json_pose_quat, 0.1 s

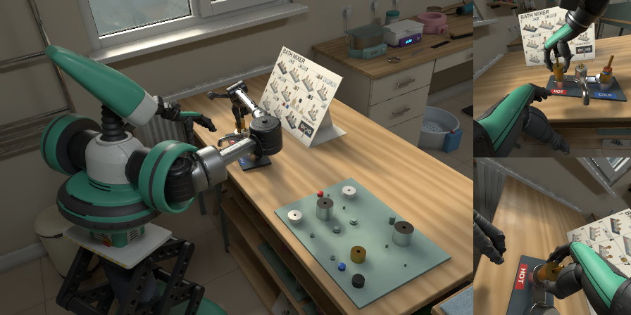R 654 -44 90, -1 1 -100, 90 44 0, 33, tips 14 23 124, 25 70 125, 6 72 125, -10 41 58, -21 39 53. L 529 54 73, -6 -46 -89, -97 23 -5, 96, tips 15 12 123, 21 -106 124, 4 -106 125, -13 -107 122, -28 -104 102. Base. Camera -527 -834 927, 67 47 -58, 51 -85 -10
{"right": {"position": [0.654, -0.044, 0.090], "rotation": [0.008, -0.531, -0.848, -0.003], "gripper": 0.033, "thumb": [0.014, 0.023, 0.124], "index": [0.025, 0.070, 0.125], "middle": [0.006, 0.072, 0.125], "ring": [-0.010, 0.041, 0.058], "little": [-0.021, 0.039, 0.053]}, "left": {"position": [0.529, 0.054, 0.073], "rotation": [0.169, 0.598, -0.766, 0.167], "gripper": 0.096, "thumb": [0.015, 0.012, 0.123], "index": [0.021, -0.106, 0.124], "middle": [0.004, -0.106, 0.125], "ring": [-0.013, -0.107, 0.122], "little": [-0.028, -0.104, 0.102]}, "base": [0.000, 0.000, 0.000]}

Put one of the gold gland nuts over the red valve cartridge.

{"right": {"position": [0.655, -0.043, 0.089], "rotation": [0.008, -0.716, -0.698, -0.001], "gripper": 0.018, "thumb": [0.016, 0.044, 0.119], "index": [0.023, 0.059, 0.123], "middle": [0.006, 0.064, 0.123], "ring": [-0.010, 0.041, 0.057], "little": [-0.021, 0.040, 0.052]}}
